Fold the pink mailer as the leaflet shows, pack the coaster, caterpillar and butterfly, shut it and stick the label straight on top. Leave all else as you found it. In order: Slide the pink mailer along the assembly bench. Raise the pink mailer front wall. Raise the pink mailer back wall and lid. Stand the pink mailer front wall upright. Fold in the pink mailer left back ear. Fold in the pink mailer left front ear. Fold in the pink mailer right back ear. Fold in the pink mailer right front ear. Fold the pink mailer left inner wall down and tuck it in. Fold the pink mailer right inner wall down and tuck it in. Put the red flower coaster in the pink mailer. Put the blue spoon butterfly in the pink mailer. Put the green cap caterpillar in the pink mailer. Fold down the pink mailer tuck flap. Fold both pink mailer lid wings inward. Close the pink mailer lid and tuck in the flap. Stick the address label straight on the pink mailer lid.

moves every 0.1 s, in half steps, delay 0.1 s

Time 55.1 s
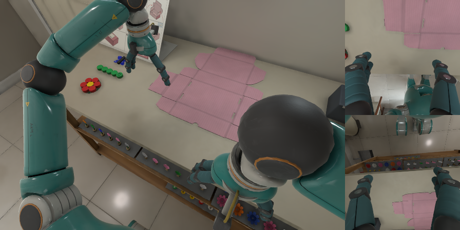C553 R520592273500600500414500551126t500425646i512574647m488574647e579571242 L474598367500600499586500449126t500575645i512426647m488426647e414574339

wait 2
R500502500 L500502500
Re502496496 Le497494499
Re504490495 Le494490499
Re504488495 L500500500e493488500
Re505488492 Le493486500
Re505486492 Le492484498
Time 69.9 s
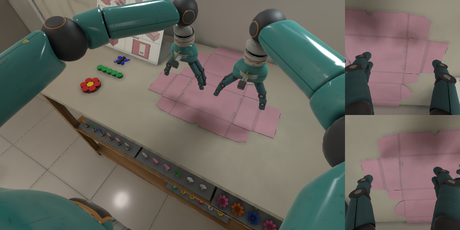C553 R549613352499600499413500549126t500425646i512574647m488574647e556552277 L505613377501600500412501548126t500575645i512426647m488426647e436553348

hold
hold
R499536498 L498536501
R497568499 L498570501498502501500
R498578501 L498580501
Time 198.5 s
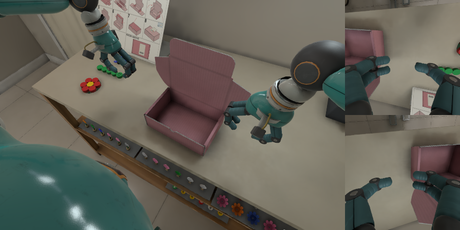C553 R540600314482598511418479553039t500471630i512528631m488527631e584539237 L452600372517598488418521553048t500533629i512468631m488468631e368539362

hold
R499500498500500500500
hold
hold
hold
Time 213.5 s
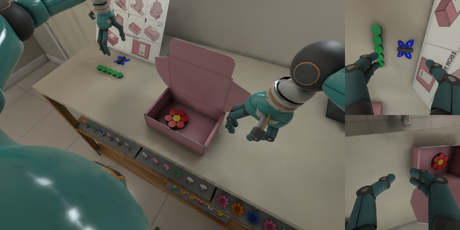C553 R540600313482598512418479553031t500475646i512523647m488523647e584539238 L429614436500600500548500588102t500560646i512442647m488441647e391554372

L500500500500500500500
hold
L502500499
L500506500t500494500i500505500m500505500
L502520503501498502500
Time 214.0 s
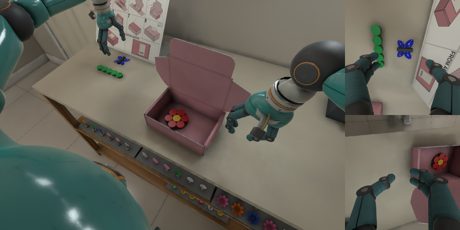C553 R540600313482598512418479553031t500475646i512523647m488523647e584539238 L429614436500600500548500588102t500560646i512442647m488442647e391554372

L501532506502494503500m500505500
L501538506502494503500i500505500m500505500
L500538504501494502500t500499500i500505500m500505500
L500538504501496502500t500499500i500505500m500505500
L500538504501496502500t500497500i500505500m500505500
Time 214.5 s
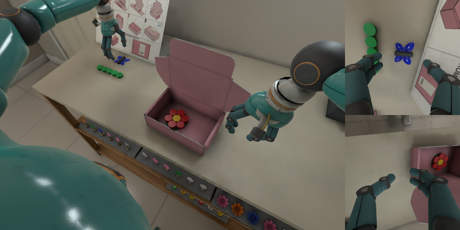C553 R540600313482598512418479553031t500475646i512523647m488523647e584539238 L429624438498600501544500590087t500554646i512450647m488450646e393559373

L501538502t500496500i500505500m500505500
L500538500t500496500i500505500m500505500
L500538500t500496500i500505500m500505500
L500534500t500496500i500505500m500505500
L500518500t500496500i500505500m500505500
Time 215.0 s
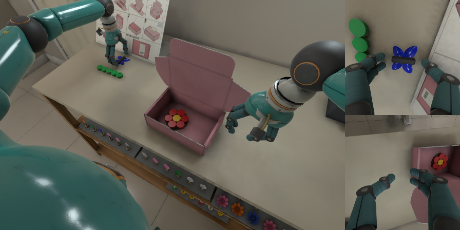C553 R540600313482598512418479553031t500475646i512523647m488523647e584539238 L429633438497600501543500590077t500549646i512456647m488456646e395563373

Lt500496500i500505500m500505500
Lt500496500i500505500m500505500
Lt500496500i500505500m500505500
Lt500495500i500505500m500505500
Lt500495500i500505500m500505500
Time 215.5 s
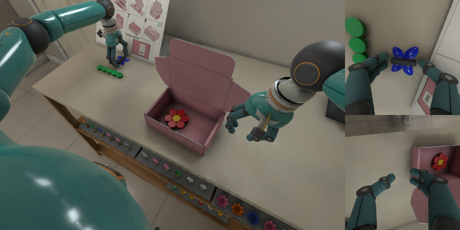C553 R540600313482598512418479553031t500475646i512523647m488523647e584539238 L429634438497600501543500590066t500544646i512463647m488460646e395564373

Lt500495500i500505500m500505500
Lt500495500i500505500m500505500
Lt500495500i500505500m500505500
Lt500495500i500505500m500505500
Lt500501500i500500499m500505500
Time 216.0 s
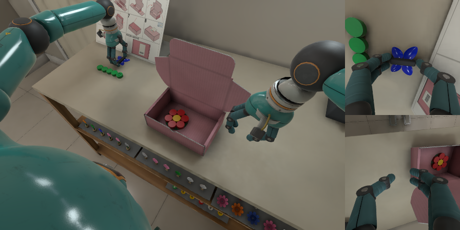C553 R540600313482598512418479553031t500475646i512523647m488523647e584539238 L429634438497600501543500590054t500538646i512468647m488465646e395564373

Lt500501500
Lm500505501
hold
L503488501i500499501
L508448497m500506500
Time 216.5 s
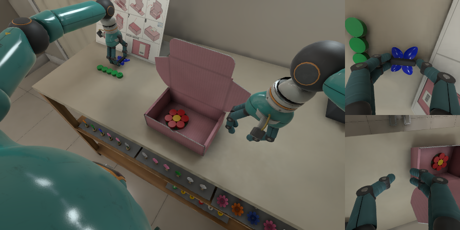C553 R540600313482598512418479553031t500475646i512523647m488523647e584539238 L429634438497600501543500590053t500538646i512468646m488468647e395564373

L513414487t500496499i500502500m500502499
L520412464t500490498i500506499m500505498
L526436439500502500500t500485497i500510498m500508497
L534462413500504500500m500510498
L541480395499504498500t500487498i500511498m500511498e449472487
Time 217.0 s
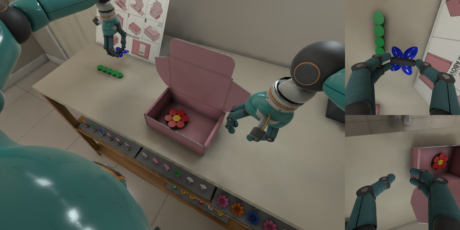C553 R540600313482598512418479553031t500475646i512523647m488523647e584539238 L434616428497600502544499590049t500535645i512468646m488471646e388555372

L545488386499504498500t500487498i500513498m500508499
L545490383497506499500
L543490384497506499500
L545490386496504498500
L551490389496504498500
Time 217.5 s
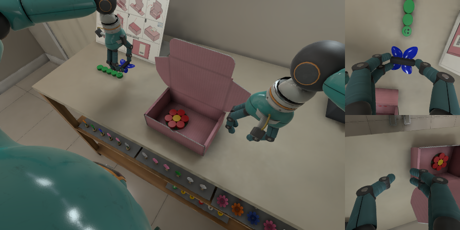C553 R540600313482598512418479553031t500475646i512523647m488523647e584539238 L446612397498600502548499588047t500535645i512468647m488473646e378550369

L558492392497506499500
L564492397e542492511
L568494404497504499500
L574496410
L581498415499504498500
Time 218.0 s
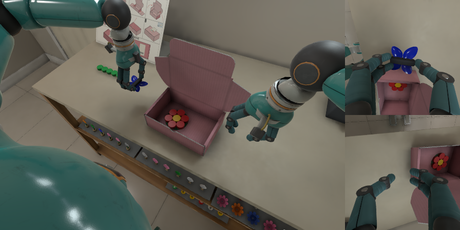C553 R540600313482598512418479553031t500475646i512523647m488523647e584540238 L462610369499600501551500586047t500535645i512468647m488473646e387549371

L588498422
L594498428499502498500e606500500
L600500434497502499500e612498492
L604502436
L608502438499502498500
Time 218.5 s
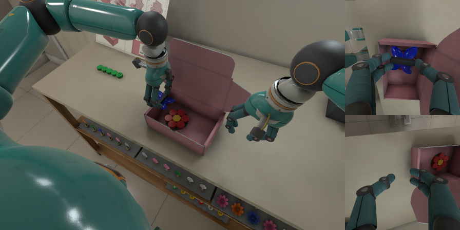C553 R540600313482598512418479553031t500475646i512523647m488523647e584539238 L488610349499600500553500585047t500535645i512468647m488473646e414550372

L609502440
L609500440501502497500e613502454
L594502447e595500453
L552500470499502498500e550498471
L514500492
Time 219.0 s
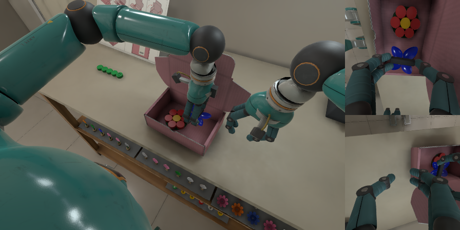C553 R540600313482598512418479553031t500475646i512523647m488523647e584540238 L515610334499600500554500584047t500535645i512468647m488473646e444551362

L498500501
hold
L501510502i500514497
L502544503
L500574504
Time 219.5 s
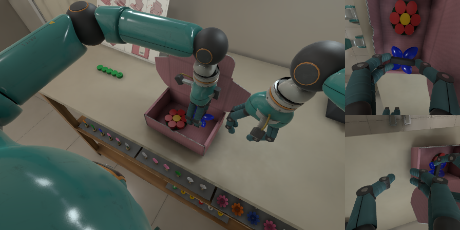C553 R540600313482598512418479553031t500475646i512523647m488523647e584539238 L516614334500600500555500584047t500535645i512468647m488473646e446554361

L500580504
L500572504
L501562502
L500548500
L500524500
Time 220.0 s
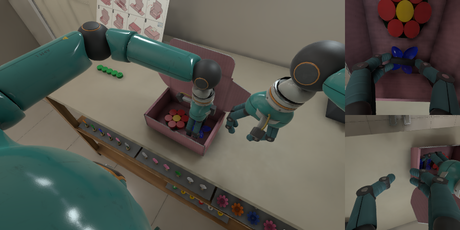C553 R540600313482598512418479553031t500475646i512523647m488523647e584539238 L516632335500600500555501584047t500535645i512468647m488473646e446563360

L500506500
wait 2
Lt500491498i500509498m500504499
Lt500498500i500502500m500501500
Lt500501500i500499500m500499500
Lt500502500i500498500m500497500
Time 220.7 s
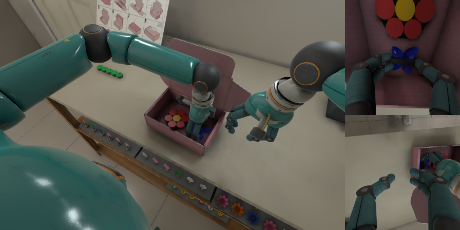C553 R540600313482598512418479553031t500475646i512523647m488523647e584539238 L516633335500600499555500584048t500536645i512468647m488473646e446565360

Lt500503500i500496500m500496501
Lt500505500i500494500m500492501
Lt500511500i500488500m500480501
Lt500507500i500490500m500478500
Li500494500m500486500
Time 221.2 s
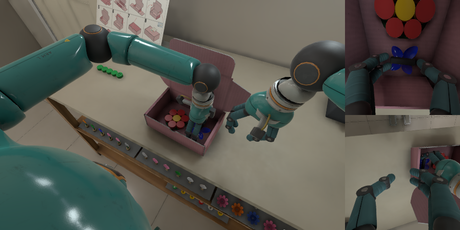C553 R540600313482598512418479553031t500475646i512523647m488523647e584539238 L516633335500600500555500584061t500542645i512461647m488466647e446565360

Li500497500m500497500
Li500499500m500502500
Lm500503500
L500486500e501484502
L499446498
L494412499
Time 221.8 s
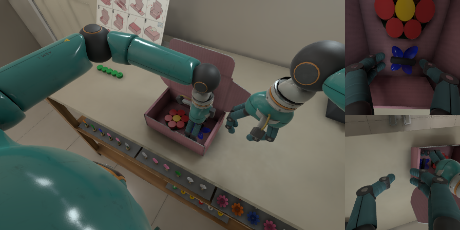C553 R540600313482598512418479553031t500475646i512523647m488523647e584539238 L516632335500600500555500584074t500546645i512455647m488454647e446564360

L489402502
L476418510
L449446527e446466526
L420474542e422480537
L403490553500498500500e402492539
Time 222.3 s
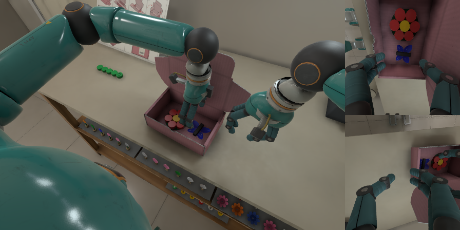C553 R540600313482598512418479553031t500475646i512523647m488523647e584539238 L510611337500600500555500584074t500546645i512455647m488455647e440552364

L396498557e392496534
L396498557e385494527
L396500557499498503500e388496517
L399502560e392496508
L403500564501498502500e390496500
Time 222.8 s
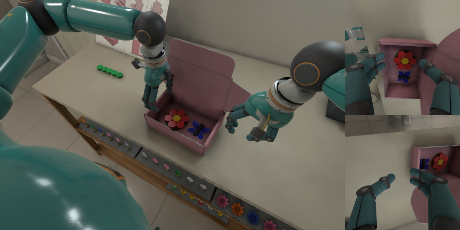C553 R540600313482598512418479553031t500475646i512523647m488523647e584540238 L479610354500600500553500585074t500546645i512455647m488455647e404550373

L407502569e391494492
L410502572500498500500e403490484
L414502574
L415506579499498503500
L420504584501498502500
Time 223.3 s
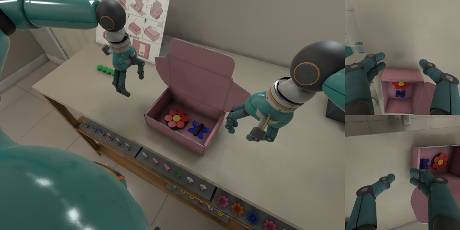C553 R540600313482598512418479553031t500475646i512523647m488523647e584539238 L454610373501600500552500585074t500546645i512455647m488455647e378548368

L423506588500498500500
L425506591500496500500
L427508592
L428508594501498502500e481494488
L428508594501498502500e487500494
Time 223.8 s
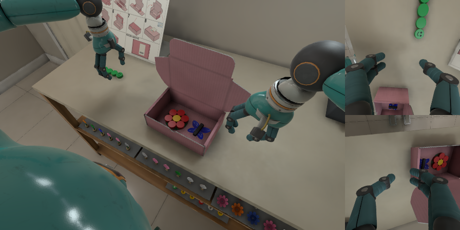C553 R540600313482598512418479553031t500475646i512523647m488523647e584539238 L435612395500600499550500587074t500546645i512455647m488455647e368549364

L428506594503498501500e493504497
L437508581
L465504545502498499500
L491502512
hold
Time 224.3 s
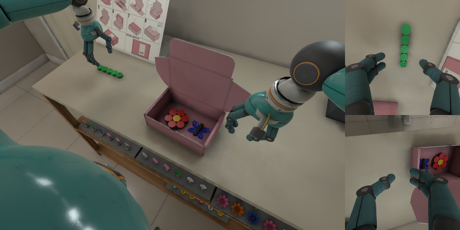C553 R540600313482598512418479553031t500475646i512523647m488523647e584539238 L419614416501600500548500588074t500546645i512455647m488455647e366549364

L502498499501500502500
hold
hold
L503548505500502500500t500495500i500505500m500505500
L505592511
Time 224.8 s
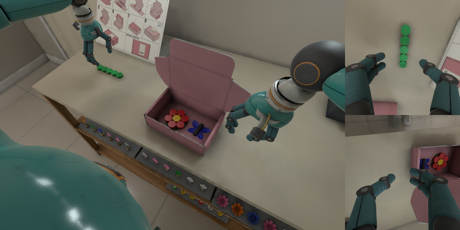C553 R540600313482598512418479553031t500475646i512523647m488523647e584539238 L419614416500600500548500588074t500546645i512455647m488455647e366549364

L503602508t500495500m500505500
L502580503t500495500i500505500m500505500
L500546500t500495500i500505500m500505500
Lt500495500i500505500m500505500
L500502500t500495500i500505500m500505500
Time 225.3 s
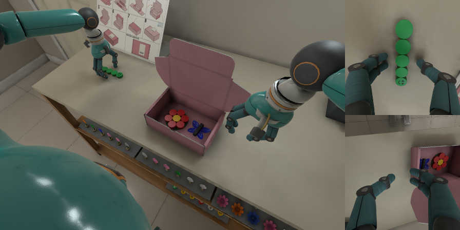C553 R540600313482598512418479553031t500475646i512523647m488523647e584539238 L419634418500600500549500587059t500538645i512461647m488462647e369558366

Lt500495500i500505500m500505500
Lt500495500i500505500m500505500
Lt500495500i500505500m500505500
Lt500495500i500505500m500505500
Lt500495500i500505500m500505500
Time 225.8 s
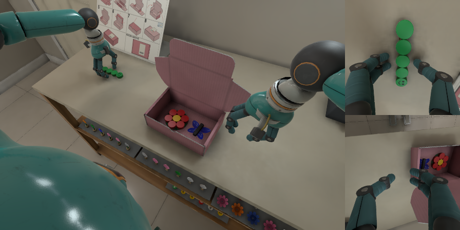C553 R540600313482598512418479553031t500475646i512523647m488524647e584539238 L419634418500600500549500587049t500532645i512464647m488468647e369558366

Lt500495500i500505500m500505500
Lt500495500i500505500m500505500
Lt500495500i500505500m500505500
Lt500495500i500505500m500505500
Lt500495500i500505500m500505500
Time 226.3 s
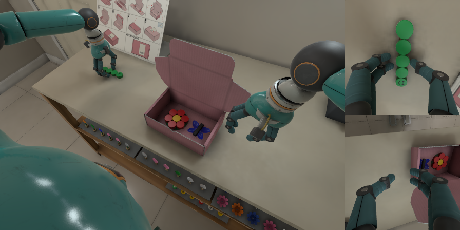C553 R540600313482598512418479553031t500475646i512523647m488523647e584539238 L419634418500600500549500587035t500524645i512468647m488475647e369558366

Lt500495500i500506500m500505500
Lt500495500m500505500
Lt500495500i500506500m500505500
Lt500501500i500506500m500501500
Lt500501500i500506500
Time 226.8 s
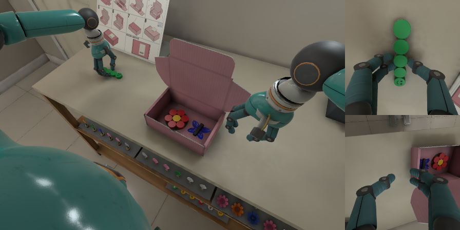C553 R540600313482598512418479553031t500475646i512523647m488523647e584539238 L419634418500600500549500587025t500518646i512472647m488479647e369558366

L503496501i500506500
L505458497i500506500
L513416490t500496499i500502499m500503499e495460496
L524410474500502500500t500490497i500504498m500506498
L535430455t500485495i500508497m500510497
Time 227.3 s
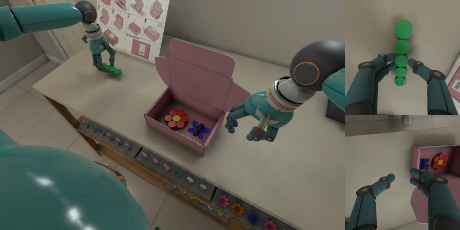C553 R540600313482598512418479553031t500475646i512523647m488524647e584539238 L421625417500600500549500587024t500520646i512478647m488480647e368554365

L550456432500502500500t500486494i500510497
L562474414t500491497i500508498m500508498
L568484404500502500500
L568486401e517492508
L569488403497504499500t500490496i500509497m500509497e527492514
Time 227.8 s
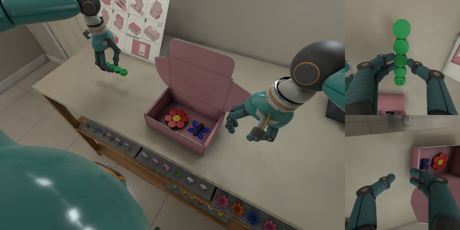C553 R540600313482598512418479553031t500475646i512523647m488523647e584539238 L437613395500600501551499586021t500517646i512477647m488481647e369549365

L569488403497504499500t500491497i500508498m500507498e538496516
L574490407e550502521
L580490413500502500500e566502523
L583494418e580506523
L589494424499502498500e590504520
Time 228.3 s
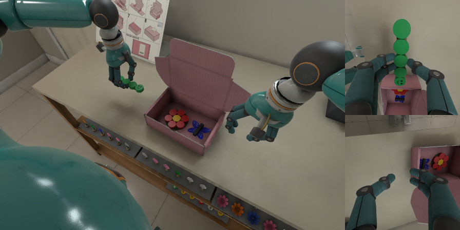C553 R540600313482598512418479553031t500475646i512523647m488523647e584540238 L455611372500600501553500585021t500517646i512477647m488481647e381549369

L596498431e605504515
L600500438
L604502440498502501500
L606502444
L607502445
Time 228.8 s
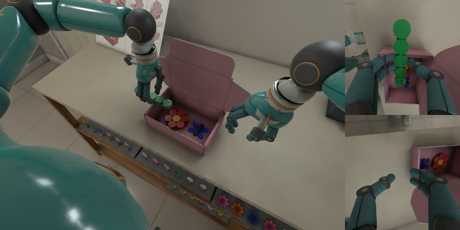C553 R540600313482598512418479553031t500475646i512523647m488523647e584539238 L481610353500600500554500584021t500517646i512477647m488481647e410550372

L601502450501502497500t500490496m500508497e602500475
L563502468t500491497m500507498
L520500490t500490496i500509497m500508497
L498500501t500491497i500508498m500507498
hold
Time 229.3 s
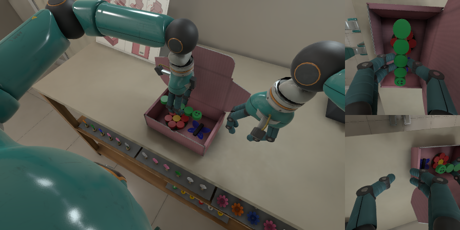C553 R540600313482598512418479553031t500475646i512523647m488523647e584540238 L501610343500600500555500583021t500517646i512477647m488481646e431551368

L500506500
L501532502
L500560504500502500500
L499566506
L500560504500502500500
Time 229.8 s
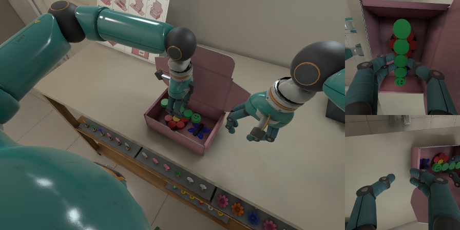C553 R540600313482598512418479553031t500475646i512523647m488523647e584540238 L501617344500600500556500583021t500517646i512477647m488481646e431555368

L501552502
L500542500
L500524500
hold
hold
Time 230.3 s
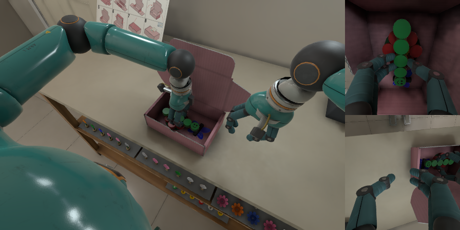C553 R540600313482598512418479553031t500475646i512523647m488523647e584540238 L501630344500600500556500583021t500517646i512477647m488481646e431562368

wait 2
Lt500493497i500506498m500505498
Lt500498499i500502499m500502499
Lt500501500i500499500m500499500
Lt500502500i500498500m500498500
Lt500503500i500497500m500496500
Lt500504500i500496500m500495500
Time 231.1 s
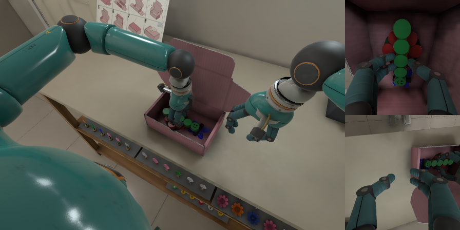C553 R540600313482598512418479553031t500475646i512523647m488524647e584540238 L501630344500600500556500583024t500519646i512476647m488480646e431562368

Lt500511500i500491500m500491500
Li500494500
Li500498500
hold
hold
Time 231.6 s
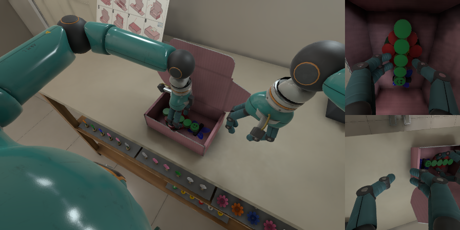C553 R540600313482598512418479553031t500475646i512523647m488523647e584540238 L501630344500600500556500583043t500530646i512469647m488471646e431562368

hold
L499492498
L499456498e498470501
L499420498e494450501
L498408497500492500500e497448499
L498416497498482501500e501456497
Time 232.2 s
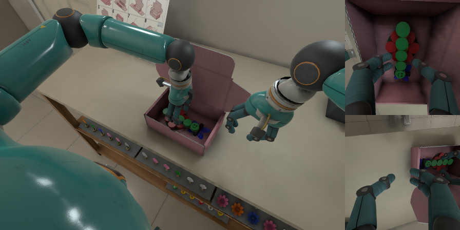C553 R540600313482598512418479553031t500475646i512523647m488523647e584539238 L501620344500600500556499583044t500531646i512470647m488470646e431556368

L499434498498468501500e498460497
L500450500500452500500e498466497
L499460498500446500500
L501462497500444500500
L502458499500442500500
